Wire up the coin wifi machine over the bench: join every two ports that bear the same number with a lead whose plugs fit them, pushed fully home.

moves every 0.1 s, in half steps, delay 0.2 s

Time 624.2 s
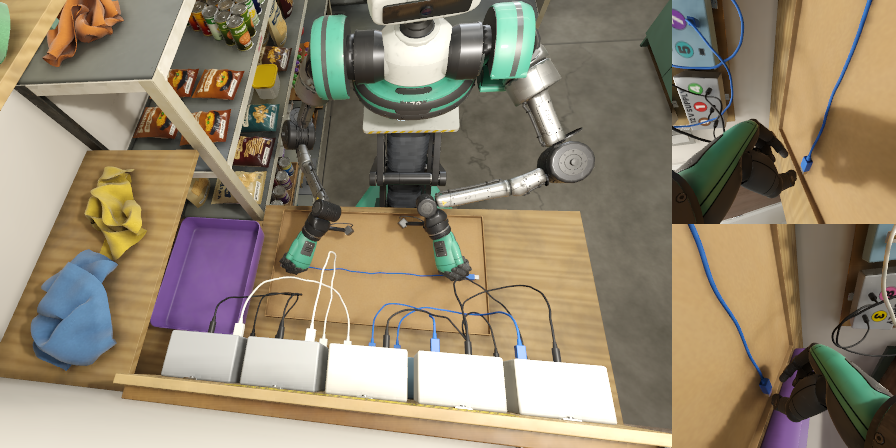C564 R430746335430571505492500400010t515529624i515564626m507543574r490540566l479539560e437724436 L555745325569571486519500598011t515471624i515435625m506456574r491460566l478460559e609691372

hold
hold
hold
Le501526515
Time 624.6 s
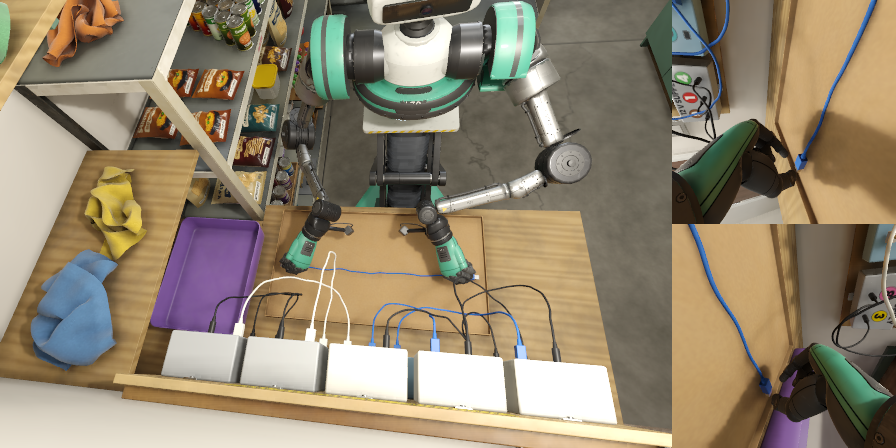C564 R430746335430571505492500400010t515529624i515564626m507543574r490540566l479539560e437723436 L557748324570571490514500599011t515471624i515435625m506456574r491460566l478460559e608692372

Le502554535
Le498566546
Le493564548
Le487562551
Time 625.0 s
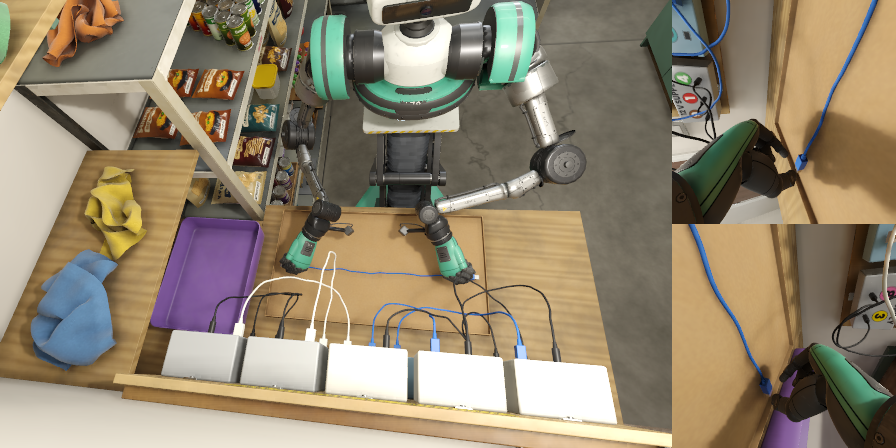C564 R430747335430571505492500400010t515529624i515564626m507543574r490540566l479539560e437724436 L557748324570571490514500599011t515471624i515435625m506456574r491460566l478460559e608697376

Le482560554
L502500499e476558554
Le470556557
Le465552560
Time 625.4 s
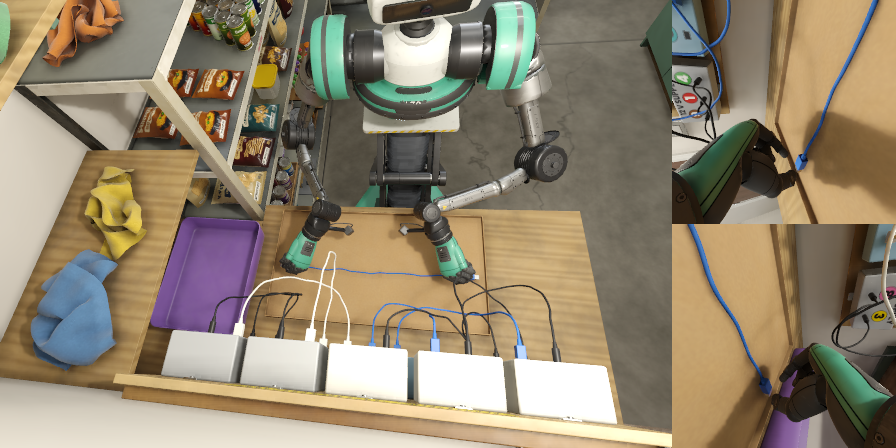C564 R430746335430571505492500400010t515529624i515564626m507543574r490540566l479539560e437723436 L557748324570571491514499599011t515471624i515435625m506456574r491460566l478460559e605710386

Le459548561
L501500502e454542561
Le467528541
L500500500
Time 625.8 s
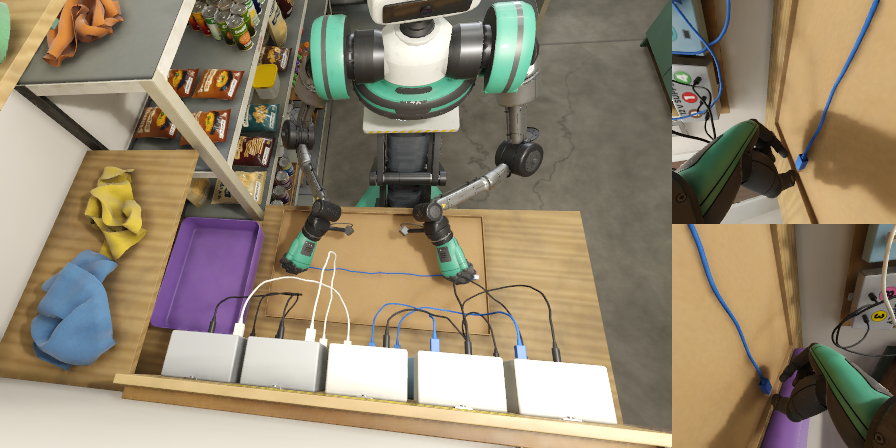C564 R430746335430571505492500400010t515529624i515564626m507543574r490540566l479539560e437723436 L557748324570571491514499599011t515471624i515435625m506456574r491460566l478460559e598722398

hold
L502500499
hold
R500502500 L500502500500498500500
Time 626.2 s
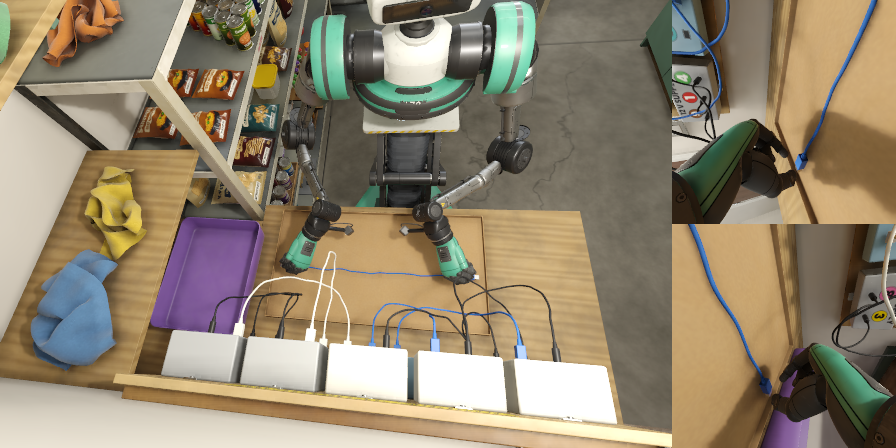C564 R430746335430571505492500400010t515529624i515564626m507543574r490540566l479539560e437724436 L557748324570571490514500599011t515471624i515435625m506456574r491460566l478460559e594725404

R501510502 L499510498
R501518502 L501520497499498498500
R500522500 L503524496
R502522499 L502522499498498501500
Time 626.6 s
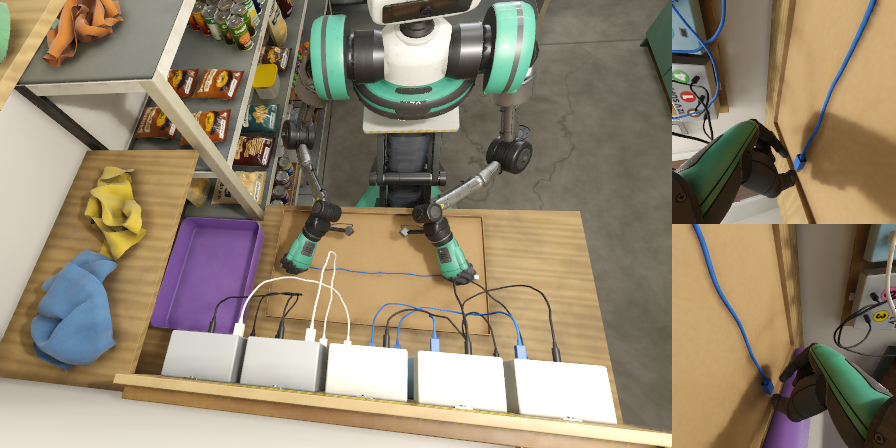C564 R430748335430571505492500400010t515529624i515564626m507543574r490540566l479539560e437724436 L557749324570571491513500599011t515471624i515435625m506456574r491460566l478460559e594725404

R500518500 L502516499
R500512500t500504500i500495500 L500512500500500500500t500497500i500503500
R500506500t500505500i501494500 L500506500t500495500i501504500
Rt500505500i501494500 L500504500i501504500
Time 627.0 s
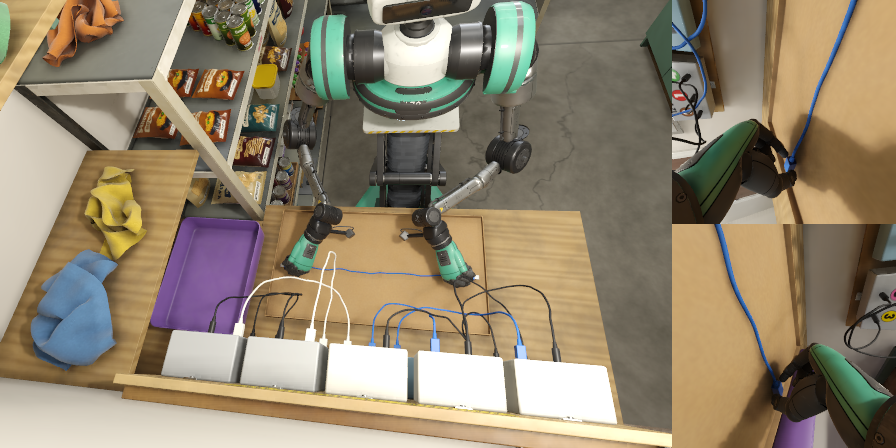C564 R430752335430571505492500400010t515529624i515564626m507543574r490540566l479539560e438724437 L558754323570571491512500599011t515471624i515435625m506456574r491460566l478460559e593726405

R500502500t500505500i501494500 Lt500495500i500504500
R500502500t501505499i501494498 L500504500t500495500i500505500
Rt501512496i502487495m500500497r500500498l500500498 Lt500497500i500503500
Rt502519492i503480491r500500497l501500497 Lt501494498i501506498
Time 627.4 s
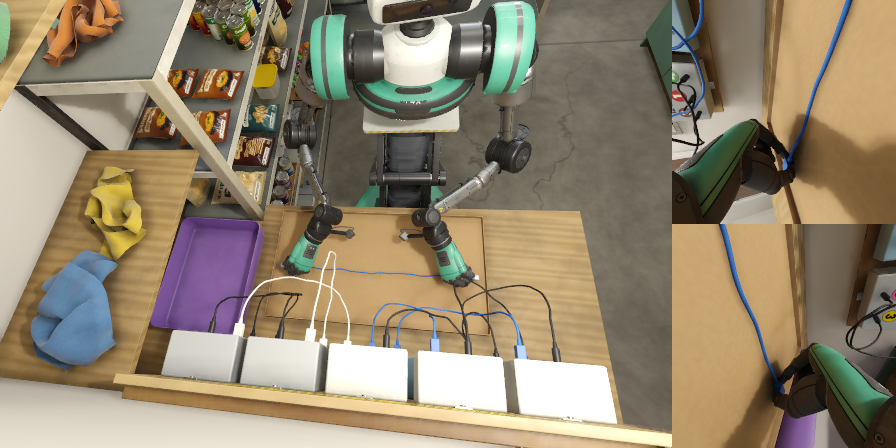C564 R431753335430571505492499400004t515533625i516559627m507543574r490540566l479539560e438724437 L558754323570570491513501599004t514467625i515439626m506456574r491460566l478460559e593726405

R500502500t502519493m500500497 Lt502487495i502513495m500500497r499500497l501500498
Rt503520493i504480492m500500497r500500497l501501497 Lt503480492i504520492
Rm500500497r500500497 Lt503482493m500500497r500500497l501500497
R500500500m500500497l500500498 L501502502m500500497r500500497
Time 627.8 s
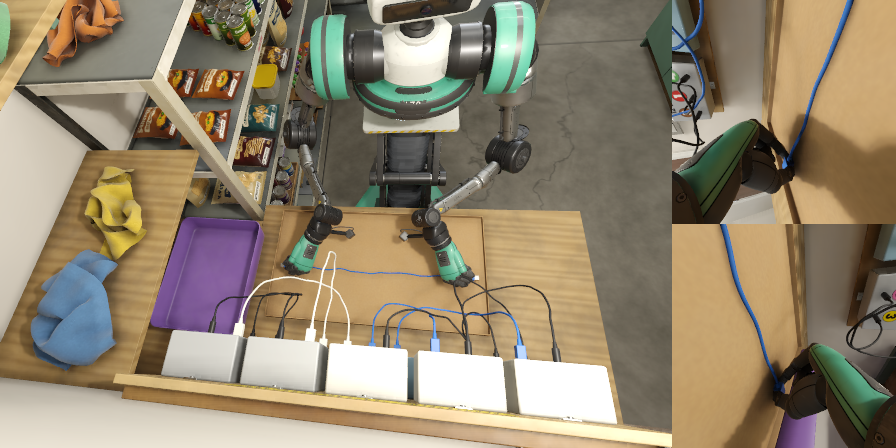C564 R431753335430571505492499400002t515534624i516558625m507543571r490540563l479539557e438724437 L558754323570570491512501599002t514465624i515439625m506456573r490460564l479460558e593726405

R503488501t503518494i501481492m500500497r500500497l500500498 L499488503503502501500t502484494m500500497l501500498
R504468500502498499500 L498468501503506501500t502485495i502519493m500500497r500500497l500500498
R510436497500492500500t504517494m500500497r500501497l500501498 L492444502500514500500t502487496i501516494m500500497l500500498
R521414498500486500500i500482493m500500497l500501498 L485430505500522500500t502492498i500510497m500500497r500499497l500500498
